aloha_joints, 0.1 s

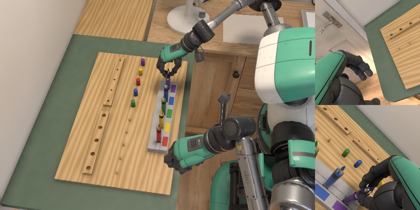R joints 147 74 -119 133 -104 64 -126, 485 -199 126, 5 2 -100, 98 18 6, 8, tips 15 35 124, 24 57 125, 6 58 125, -10 42 56, -22 41 51. L joints 138 77 -71 132 97 -106 62, 381 248 280, 0 -1 -100, -99 -15 1, 42, tips 15 -18 124, 23 -75 125, 6 -75 125, -10 -40 66, -21 -39 59. Torso joints 150. Base. Camera 387 698 1121, 9 -59 -80, -99 -15 0
[2.400, 1.338, -1.245, 2.300, 1.695, -1.846, 1.090, 0.44, 0.015, -0.018, 0.124, 0.023, -0.075, 0.125, 0.006, -0.075, 0.125, -0.010, -0.040, 0.066, -0.021, -0.039, 0.059, 2.573, 1.284, -2.084, 2.321, -1.824, 1.123, -2.208, 0.08, 0.015, 0.035, 0.124, 0.024, 0.057, 0.125, 0.006, 0.058, 0.125, -0.010, 0.042, 0.056, -0.022, 0.041, 0.051, 0.150, 0.000, 0.000, 0.000]

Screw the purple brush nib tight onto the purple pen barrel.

[2.400, 1.338, -1.245, 2.299, 1.695, -1.846, 1.090, 0.44, 0.015, -0.017, 0.124, 0.023, -0.075, 0.125, 0.006, -0.075, 0.125, -0.010, -0.040, 0.066, -0.021, -0.040, 0.059, 2.570, 1.287, -2.086, 2.321, -1.828, 1.121, -2.209, 0.00, 0.014, 0.046, 0.121, 0.023, 0.053, 0.124, 0.006, 0.053, 0.123, -0.011, 0.042, 0.056, -0.022, 0.041, 0.051, 0.150, 0.000, 0.000, 0.000]
